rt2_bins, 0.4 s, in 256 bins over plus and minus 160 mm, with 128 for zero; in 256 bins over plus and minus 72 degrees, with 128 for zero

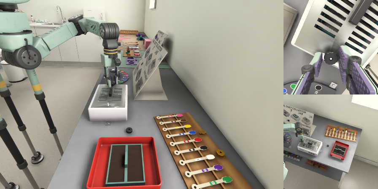R 626 62 94, 0 0 -100, -77 -64 0, 31. Base. Camera 828 -601 415, -5 86 -50, 99 9 5

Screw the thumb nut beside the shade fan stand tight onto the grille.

0 128 128 128 128 128 210 189 128 128 128
